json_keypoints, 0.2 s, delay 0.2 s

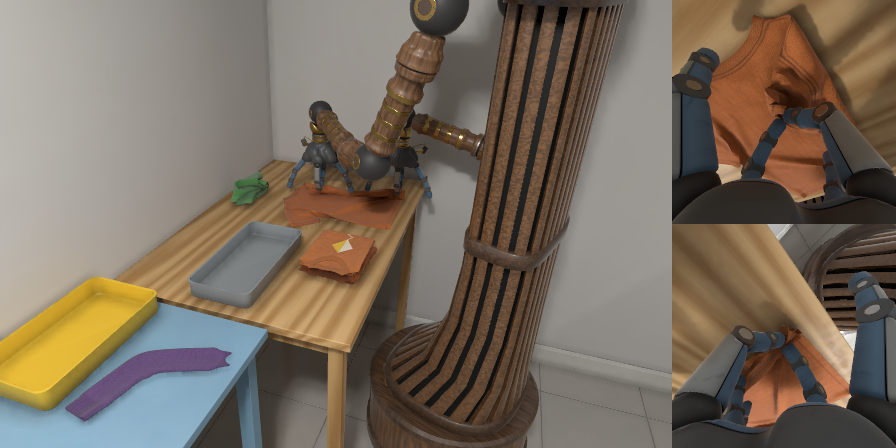R 388 -158 838, 0 0 -100, -42 91 0, 1, tips 0 -11 175, 116 0 177, 0 9 173, -115 0 177. L 619 21 845, 0 0 -100, 50 -86 0, 0, tips 0 11 175, 116 0 177, 0 -9 173, -116 1 176. Base. Camera -483 1291 1580, 55 -69 -47, -77 -63 2
{"right": {"points": [387.7, -157.6, 958.1, 392.1, -167.6, 838.1, 383.5, -148.9, 838.0], "thumb": [0.0, -11.4, 175.0], "index": [116.1, 0.0, 177.0], "middle": [0.2, 8.9, 173.3], "ring": [-115.3, 0.1, 177.0]}, "left": {"points": [618.7, 20.6, 965.3, 624.0, 12.2, 845.3, 613.8, 29.7, 845.4], "thumb": [0.0, 11.1, 175.1], "index": [116.0, -0.1, 176.7], "middle": [0.4, -8.8, 173.3], "ring": [-116.3, 0.5, 176.5]}, "base": [0.0, 0.0, 0.000]}

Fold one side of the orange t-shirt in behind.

{"right": {"points": [389.7, -161.7, 971.9, 394.0, -171.4, 852.0, 385.6, -153.2, 851.9], "thumb": [0.0, -6.4, 172.0], "index": [115.7, 0.0, 177.2], "middle": [0.3, 2.8, 170.0], "ring": [-115.0, 0.1, 177.1]}, "left": {"points": [623.0, 9.0, 980.2, 626.6, 1.0, 860.1, 617.6, 18.9, 860.3], "thumb": [0.0, 6.3, 172.3], "index": [116.0, 0.0, 176.6], "middle": [-0.2, -1.9, 169.2], "ring": [-115.9, 0.4, 176.7]}, "base": [-0.1, 0.0, 0.000]}
